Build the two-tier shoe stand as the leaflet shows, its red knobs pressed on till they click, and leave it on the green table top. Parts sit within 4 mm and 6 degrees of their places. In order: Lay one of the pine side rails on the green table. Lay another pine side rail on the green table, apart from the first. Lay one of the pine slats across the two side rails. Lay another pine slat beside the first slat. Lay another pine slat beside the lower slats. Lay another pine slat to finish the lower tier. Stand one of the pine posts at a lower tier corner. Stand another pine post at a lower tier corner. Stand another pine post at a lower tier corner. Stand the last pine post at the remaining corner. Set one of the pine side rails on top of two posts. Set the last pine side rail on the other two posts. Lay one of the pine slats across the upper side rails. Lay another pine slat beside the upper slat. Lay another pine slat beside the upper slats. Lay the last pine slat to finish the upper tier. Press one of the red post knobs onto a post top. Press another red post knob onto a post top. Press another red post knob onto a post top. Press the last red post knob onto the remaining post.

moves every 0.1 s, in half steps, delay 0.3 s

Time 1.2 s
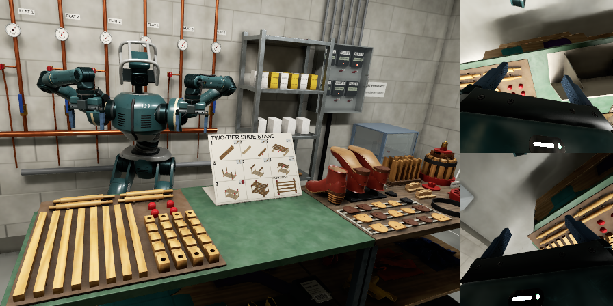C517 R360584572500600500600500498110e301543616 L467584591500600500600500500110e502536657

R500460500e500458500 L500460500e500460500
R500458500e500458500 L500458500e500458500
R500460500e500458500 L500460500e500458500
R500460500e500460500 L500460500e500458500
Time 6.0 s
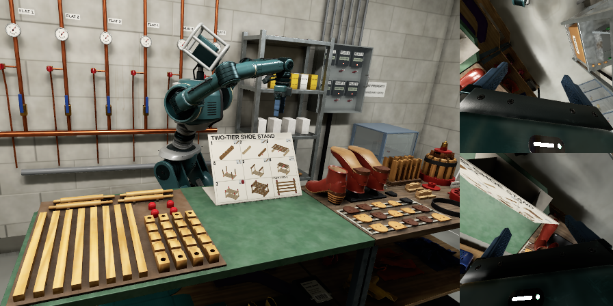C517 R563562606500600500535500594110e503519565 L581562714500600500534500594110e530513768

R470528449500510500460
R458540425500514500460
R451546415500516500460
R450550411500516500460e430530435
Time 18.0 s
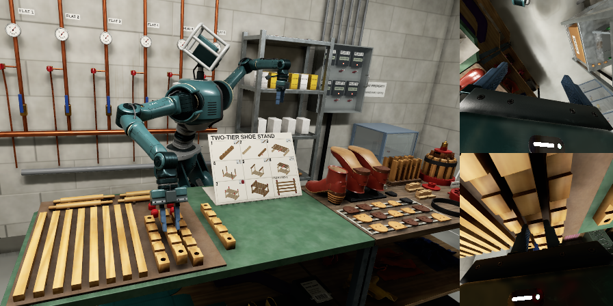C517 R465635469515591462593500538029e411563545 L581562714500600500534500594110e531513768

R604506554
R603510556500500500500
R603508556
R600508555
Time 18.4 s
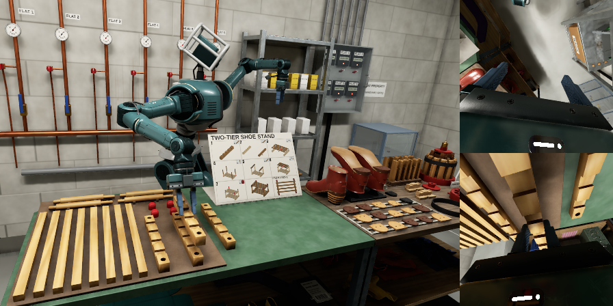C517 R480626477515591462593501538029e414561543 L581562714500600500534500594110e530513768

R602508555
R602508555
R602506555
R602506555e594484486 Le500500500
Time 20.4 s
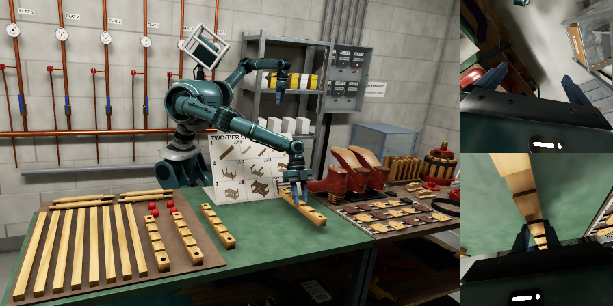C517 R583637532515591462593501537029e504562552 L581562714500600500534500594110e530513768

hold
hold
hold
R499508498498500501500
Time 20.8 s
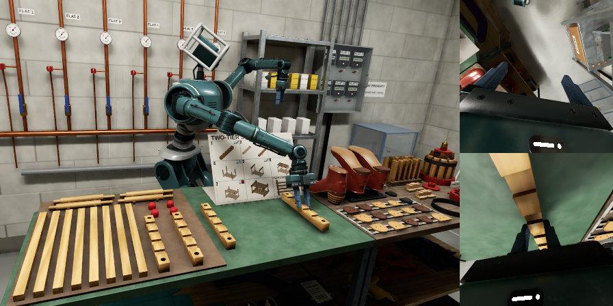C517 R586641533515591461593500538029e507565555 L581562714500600500534500594110e530513768

R502518499
R502516499
hold
hold
R500502500500500500513
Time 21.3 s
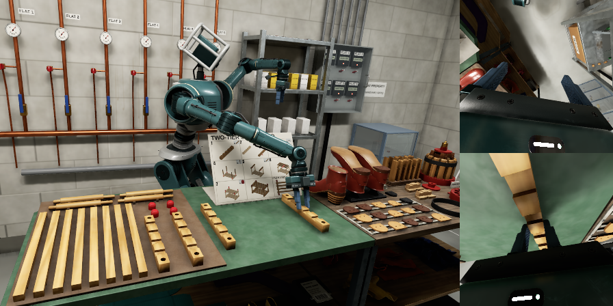C517 R586643533515591461593501538029e508566556 L581562714500600500534500594110e530513768

hold
hold
hold
R500494500
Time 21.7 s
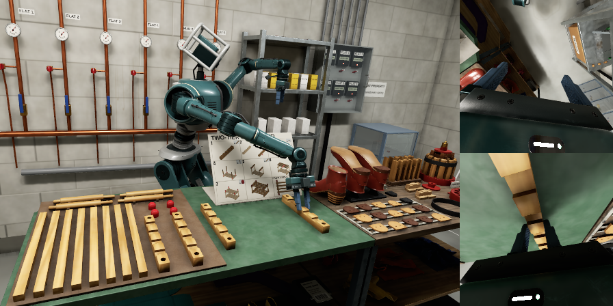C517 R586644533515591461593501538034e508567557 L581562714500600500534500594110e530513768

R496470499500502500500
R488444496501506502488
R464446487504516501500
R436466477509528501500e461466460
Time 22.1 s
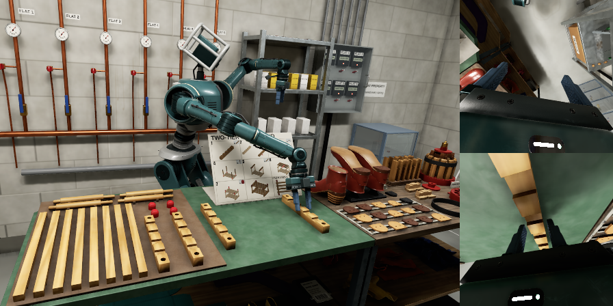C517 R586644533515591461593501538042e508567557 L581562714500600500534500594110e530513768

R420486469509536503500
R418494470511538503500
R417500473511538503500
R419500472511538501500
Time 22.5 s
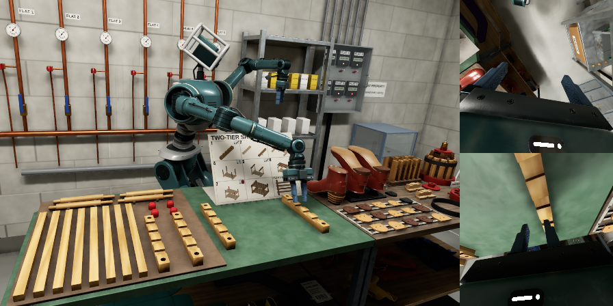C517 R579634531510592462596500527030e502560550 L581562714500600500534500594110e530513768

R419498472511538501500
R419498472510538499500
R422498473510536499500
R422500473510536499500
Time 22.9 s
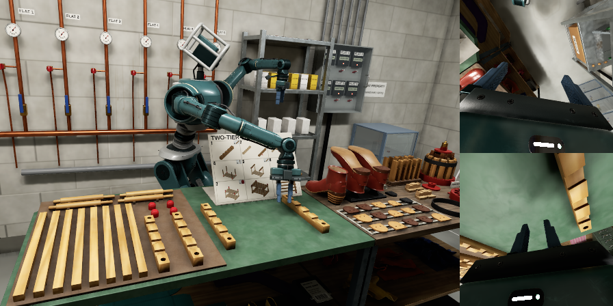C517 R562634525500595468600501500030e491557543 L581562714500600500534500594110e530513768

R422498473510538499500
R421498471509538497500
R421498471509536497500
R422500473509536495500
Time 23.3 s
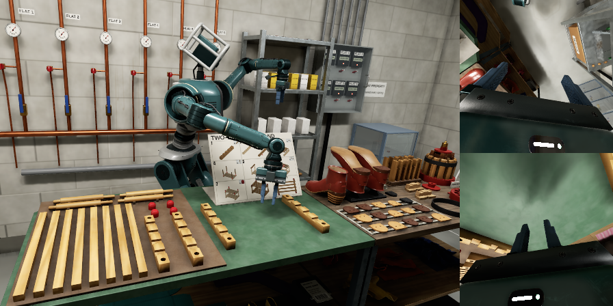C517 R545633519493597476596500474030e478557537 L581562714500600500534500594110e530513768

R424498473509538495500
R424498473509538495500
R424498473508536493500
R424500473508536493500
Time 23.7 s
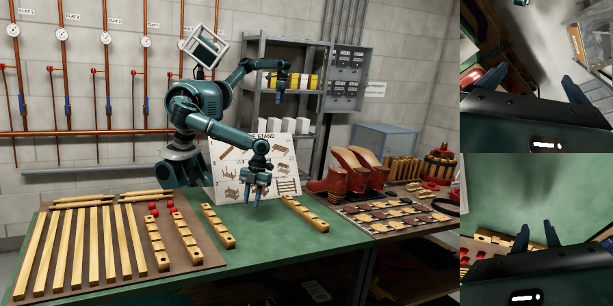C517 R529633513490598485586500449030e463557533 L581562714500600500534500594110e530513768

R424500473508538493500
R424498473506538492500
R425498470506536492500
R425498470506536492500
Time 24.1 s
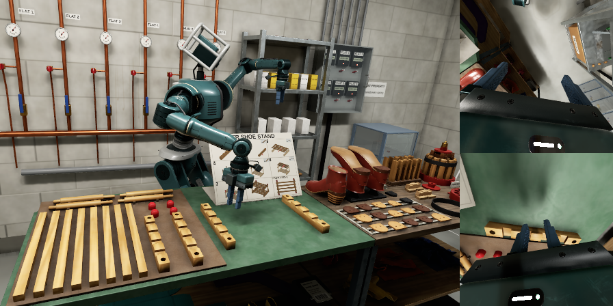C517 R513632507492599493569500428030e448557533 L581562714500600500534500594110e530513768

R425498470506538492500
R425498472503538491500
R425498470503536491500
R425498470503536491500e443506525
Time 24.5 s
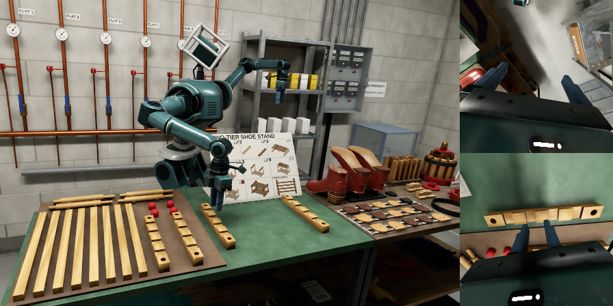C517 R497632501497600499547500412030e434558535 L581562714500600500534500594110e530513768

R424498468501538491500e447512526
R427498470501538489500
R427496470501538489500
R424496468501536489500
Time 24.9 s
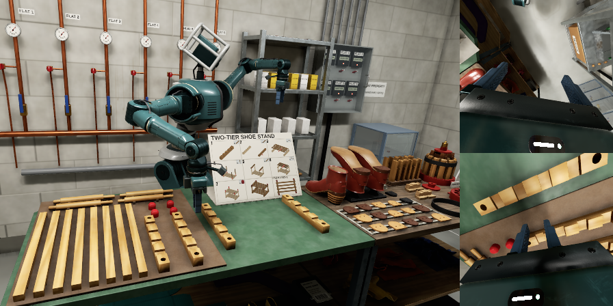C517 R481631495504600501522500402030e421558539 L581562714500600500534500594110e530513768

R424498468499536492500
R426498468499536490500
R425498466497538491500e466512526
R424498466497538491500
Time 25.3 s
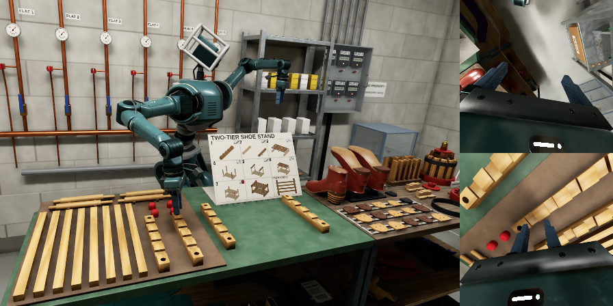C517 R465631489512599499494500400030e411560544 L581562714500600500534500594110e530513768

R424500468497538491500
R424500468497536491500
R424500466495536491500
R423502464493538492500
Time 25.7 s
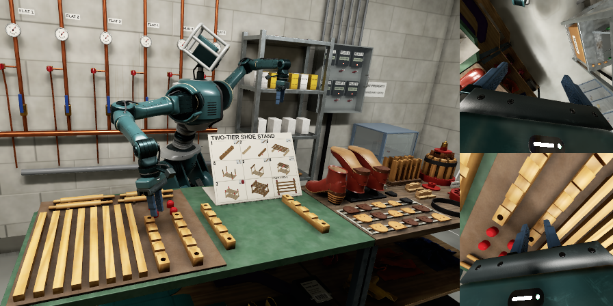C517 R450630482518598494468500405030e404562550 L581562714500600500534500594110e530513768

R423506464494538494500e487514517
R424508466494538494500
R424510466493536492500
R421510465491536492500
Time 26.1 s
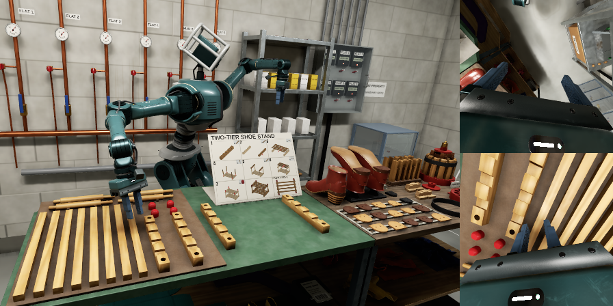C517 R433630475522596485444500417030e399563553 L581562714500600500534500594110e530513768

R423512464492538494500
R424512466492538496500
R430510468492534496500
R438508472492528496500
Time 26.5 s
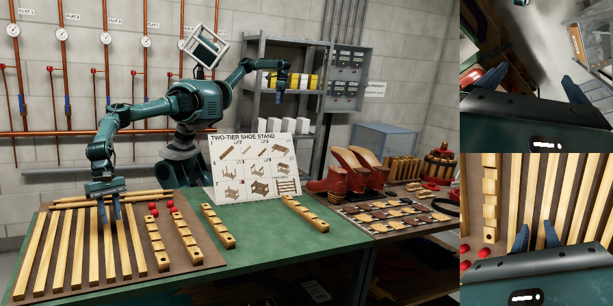C517 R417632468522594474424500435030e398566555 L581562714500600500534500594110e531513768

R455506479493520498500
R468504487496514499500
R483502493498508501500
R492502496500504500500
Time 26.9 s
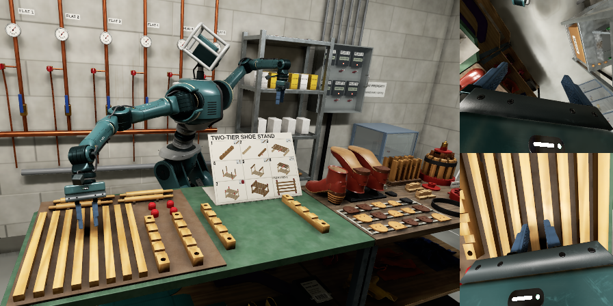C517 R403634461518592465410500456030e400568554 L581562714500600500534500594110e531513768

hold
hold
hold
R499524498
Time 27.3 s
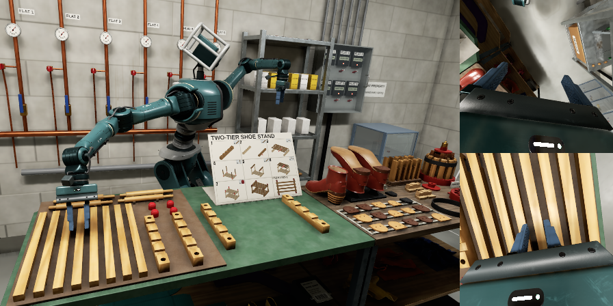C517 R398635460515591462407500462030e401569553 L581562714500600500534500594110e531512768

R499546498
R501552497
R501542497498500501500
R501522497
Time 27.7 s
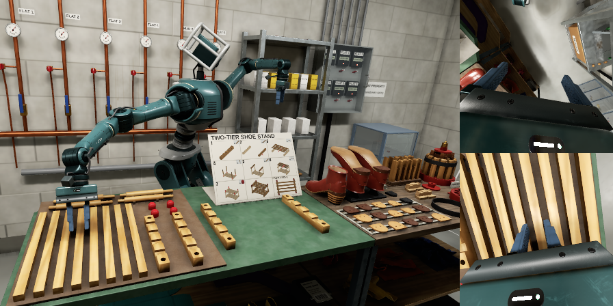C517 R398637459515591462407500462030e402570552 L581562714500600500534500594110e530512768

R500508500
hold
R500500500500500500470
hold
